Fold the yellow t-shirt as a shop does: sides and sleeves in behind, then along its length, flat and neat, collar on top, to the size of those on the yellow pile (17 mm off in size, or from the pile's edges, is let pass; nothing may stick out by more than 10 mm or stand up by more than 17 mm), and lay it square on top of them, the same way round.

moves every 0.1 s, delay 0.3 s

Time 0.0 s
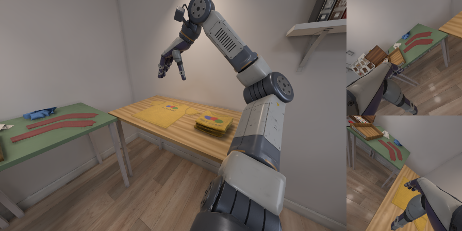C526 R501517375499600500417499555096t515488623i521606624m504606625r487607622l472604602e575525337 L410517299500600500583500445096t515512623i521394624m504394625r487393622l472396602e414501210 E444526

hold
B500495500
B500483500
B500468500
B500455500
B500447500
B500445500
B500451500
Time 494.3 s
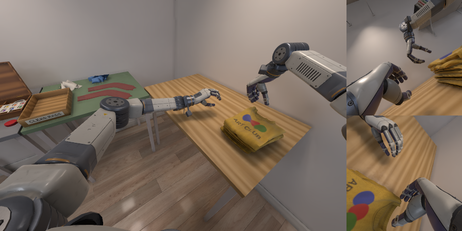C540 R606579372526594476465532588049t516493624i521557625m504558625r487558621l469568612e606540284 L564593388585549517452587490030t515476624i521430626m504431625r487430622l472428609e449569334 E517540

hold
hold
R499501497500501502500
R497502494499501504500
R495504492498502506500
R494506491497503507500
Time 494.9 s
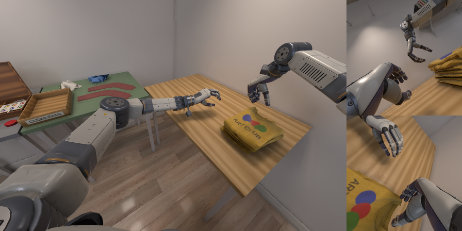C540 R606579370524594476465531588049t516493624i521557625m504558625r487558621l469568612e608540282 L564593388585549517452587490030t515476624i521430626m504431625r487430622l472428609e449569334 E517540

R494506489497503507500
R494506489497502507500
R495504490498502506500
R495504493498502505500
hold
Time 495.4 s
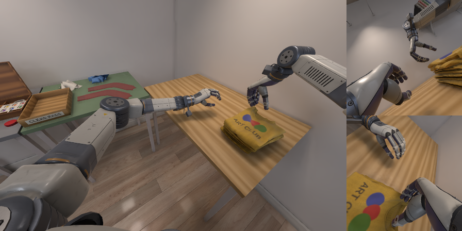C540 R603581365513595472465531589049t516493624i521557625m504558625r487558621l469568612e612542279 L564593388585549517452587490030t515476624i521430626m504431625r487430622l472428609e449569334 E517540

R499501499
hold
hold
R500500500
R500502500
R500504500
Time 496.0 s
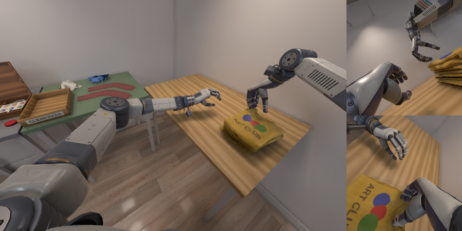C540 R601583363507595469465531589049t516493624i521557625m504558625r487558621l469568612e615544277 L564593388585549517452587490030t515476624i521430626m504431625r487430622l472428609e449569334 E517540

R500506500
R500506501
R500505501
R500505500
R500505500
R500505500500500501500
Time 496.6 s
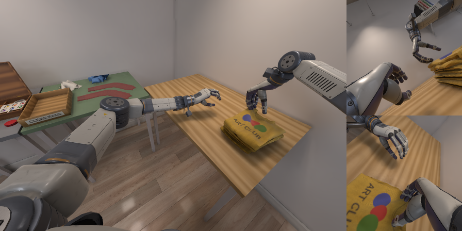C540 R601585363507595469465531589049t516493624i521557625m504558625r487558621l469568612e615545277 L564593388585549517452587490030t515476624i521430626m504431625r487430622l472428609e449569334 E517540

R499505500
R500505500
R500505500
R500505500e501497498
Re501497498
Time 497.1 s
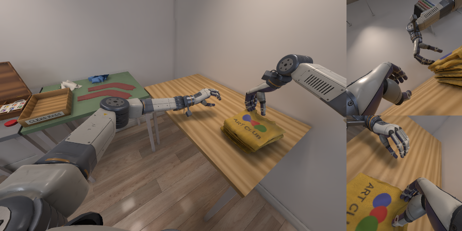C540 R601588363506595469465531589049t516493624i521557625m504558625r487558621l469568612e616547277 L564593388585549517452587490030t515476624i521430626m504431625r487430622l472428609e449569334 E517540

hold
R500501500
hold
hold
hold
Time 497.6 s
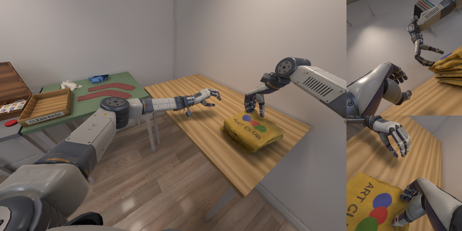C540 R601590363506595470465530589049t516493624i521557625m504557625r487558621l469568612e616547277 L564593388585549517452587490030t515476624i521430626m504431625r487430622l472428609e449569334 E517540

R500497500
R500494500
R499492500500500499500
R499492500
R499492501
R500492501
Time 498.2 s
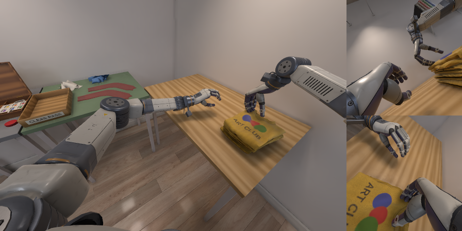C540 R601589363506595470465531589049t516493624i521557625m504557625r487558621l469568612e616546277 L564593388585549517452587490030t515476624i521430626m504431625r487430622l472428609e449569334 E517540

hold
R500498500
hold
hold
R501497498501500500500t499509500i500532500m500531501r500534500l501522497
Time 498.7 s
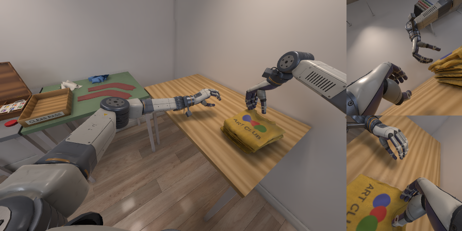C540 R600585363507595470465531589049t516493624i521557625m504557625r487558621l469568612e615545277 L564593388585549517452587490030t515476624i521430626m504431625r487430622l472428609e449569334 E517540

R502493495502500501500t499497500i500539502m500542501r501540502l501532492
R503489492504500501500t500492498i500541498m501537500r501534501l503527492
R503487491504500501500m501522499r500522498l502515494
R504486490505500501500t500496499m500510499l501507496
R505487489506500502500m500505499l500504498
R507489487506500502500l500503498
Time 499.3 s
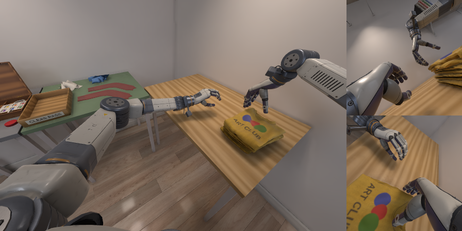C540 R601582362506596472465528589090t515491624i521597627m504596627r488595624l471597606e618544274 L564593388585549517452587490030t515476624i521430626m504431625r487430622l472428609e449569334 E517540

R508491485506499502500
R509493485507499502500
R510495484508499503500
R510497483508500503500
R511497483508500503500
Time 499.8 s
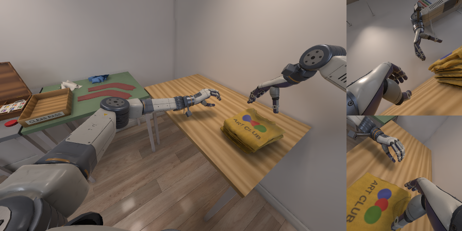C540 R604576356504598483464517592096t515488623i521605624m504606625r487607621l472602603e626544265 L564593388585549517452587490030t515476624i521430626m504431625r487430622l472428609e449569334 E517540

R511497483507499502500
R511498483507499502500e513505471
R511499484507499502500e511503473
R511499484507499503500
R511499485506499502500
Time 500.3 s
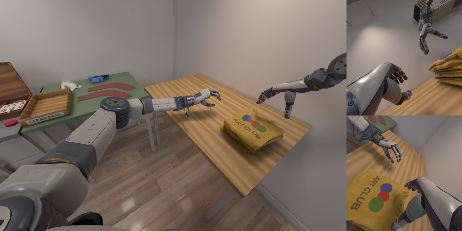C540 R609574347499600497462502593096t515488623i521605624m504606625r487607621l472601604e635548250 L564593388585549517452587490030t515476624i521430626m504431625r487430622l472428609e449569334 E517540

R510499487505499502500
R508500490504499502500
R506500492504499501500
R504500495
hold
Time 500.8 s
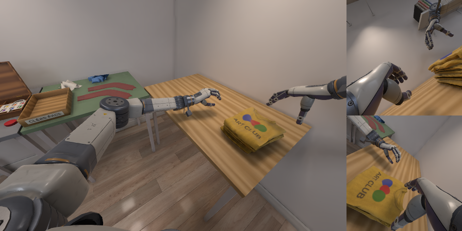C540 R614573340496599509461490591096t515488623i521605624m504606625r487607621l472601604e640550237 L564592388585549517452587490030t515476624i521430626m504431625r487430622l472428609e449568334 E517540

hold
hold
R500501498502500501500
R499502495504500502500
R499504492506500503500
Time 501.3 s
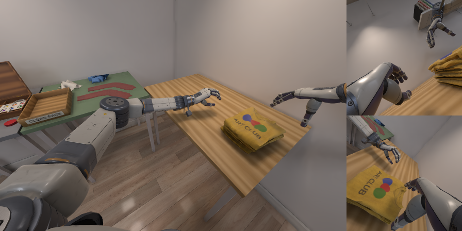C540 R616573338495599513460486591096t515488623i521605624m504606625r487607621l472601604e641551233 L564592388585549517452587490030t515476624i521430626m504431625r487430622l472428609e449568334 E517540

R498504491507500504500
R497506491508500504500
R497508491508500504500
R497509491508500504500
R497510491508500504500
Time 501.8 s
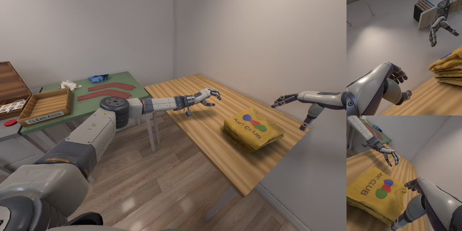C540 R615574335490597522461476589096t515488623i521605624m504606625r487607621l472601604e642553226 L564592388585549517452587490030t515476624i521430626m504431625r487430622l472428609e449568334 E517540

R497512492509500504500
R496513494508500504500
R496513496507500504500
R496514497506500503500
R497515497506500503500
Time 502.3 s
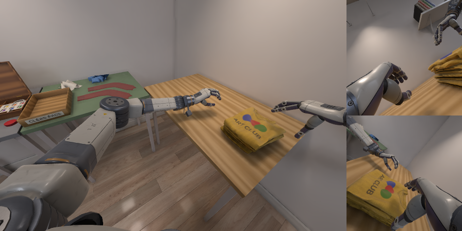C540 R613579331484592537464460584096t515488623i521605624m504606625r487607621l472601604e642557215 L564592388585549517452587490030t515476624i521430626m504431625r487430622l472428609e449568334 E517540

R496516498505500502500
R497515499504500502500
R497514500504499502500
R498512500
R499510501502500501500
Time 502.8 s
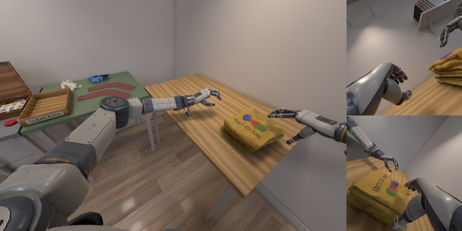C540 R611587330480586546466449579096t515488623i521605624m504606625r487607621l472601604e642559209 L564592388585549517452587490030t515476624i521430626m504431625r487430622l472428609e449568334 E517540

R499506501
hold
hold
hold
R499500501
